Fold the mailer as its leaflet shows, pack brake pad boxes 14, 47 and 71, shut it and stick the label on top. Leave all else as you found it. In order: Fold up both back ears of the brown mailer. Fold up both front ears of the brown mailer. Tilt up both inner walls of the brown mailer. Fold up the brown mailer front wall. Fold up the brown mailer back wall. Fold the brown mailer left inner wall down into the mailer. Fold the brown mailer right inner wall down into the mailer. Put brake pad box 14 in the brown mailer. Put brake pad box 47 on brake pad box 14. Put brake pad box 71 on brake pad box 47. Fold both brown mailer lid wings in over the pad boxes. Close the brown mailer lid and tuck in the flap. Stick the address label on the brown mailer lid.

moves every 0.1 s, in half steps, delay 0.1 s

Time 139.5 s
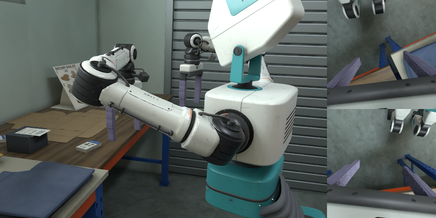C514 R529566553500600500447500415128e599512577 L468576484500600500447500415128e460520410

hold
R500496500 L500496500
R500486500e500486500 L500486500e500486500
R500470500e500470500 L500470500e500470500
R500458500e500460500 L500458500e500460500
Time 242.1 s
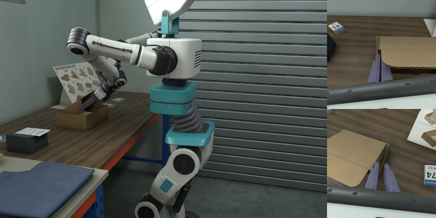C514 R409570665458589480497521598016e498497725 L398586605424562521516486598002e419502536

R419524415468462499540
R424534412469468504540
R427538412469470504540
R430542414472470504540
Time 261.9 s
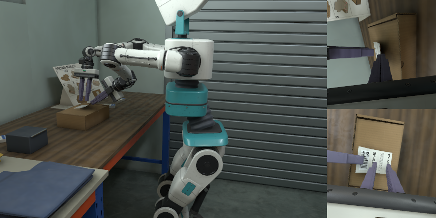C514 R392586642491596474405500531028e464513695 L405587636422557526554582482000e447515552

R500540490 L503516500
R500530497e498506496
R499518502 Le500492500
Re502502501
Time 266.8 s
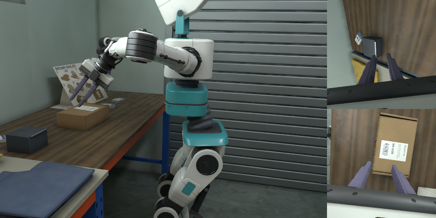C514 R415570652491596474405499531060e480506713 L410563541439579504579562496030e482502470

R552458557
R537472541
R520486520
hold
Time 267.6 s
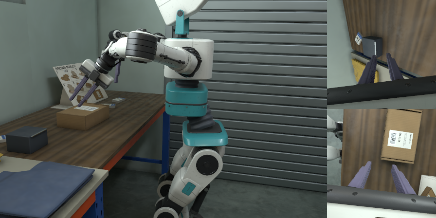C514 R425562663491596474405500531060e494505722 L410563541439579504579562496030e482502470

hold
hold
hold
hold
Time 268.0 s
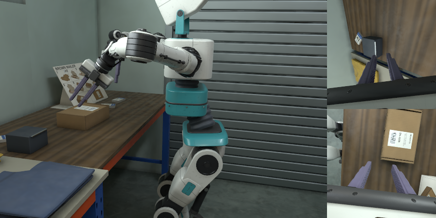C514 R425562663491596474405500531060e494505722 L410563541439579504579562496030e482502470

hold
hold
hold
hold
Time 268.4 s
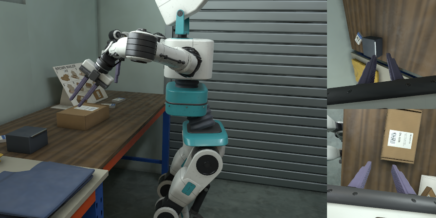C514 R425562663491596474405500531060e494505722 L410563541439579504579562496030e482502470

done
